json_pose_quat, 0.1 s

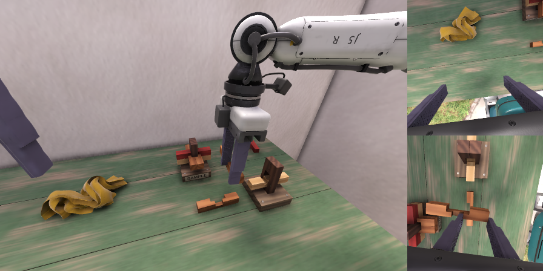R 384 -147 164, 1 4 -100, -100 10 0, 53. L 340 220 283, 0 0 -100, 0 -100 0, 128. Base. Camera 158 -23 401, 84 -22 -49, -25 -97 0
{"right": {"position": [0.384, -0.147, 0.164], "rotation": [0.014, -0.671, 0.741, 0.012], "gripper": 0.053}, "left": {"position": [0.340, 0.220, 0.283], "rotation": [0.002, 1.000, 0.001, 0.000], "gripper": 0.128}, "base": [0.000, 0.000, 0.000]}

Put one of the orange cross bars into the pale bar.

{"right": {"position": [0.371, -0.186, 0.134], "rotation": [0.012, -0.675, 0.738, 0.009], "gripper": 0.043}, "left": {"rotation": [0.001, 1.000, 0.001, 0.000]}}
